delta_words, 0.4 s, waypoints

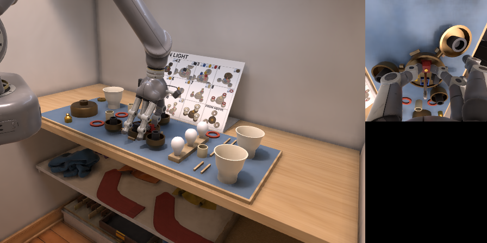R -92 379 894, -7 100 3, -52 -1 -86, 13, tips 0 -19 175, 30 95 176, 0 17 177, -30 101 174. Base. Camera 440, 2 38 93, 100 -6 0

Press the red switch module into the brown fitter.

R up 2 tipaway 0 close 13t500504498i500500500m500492498r500502499 B500500500
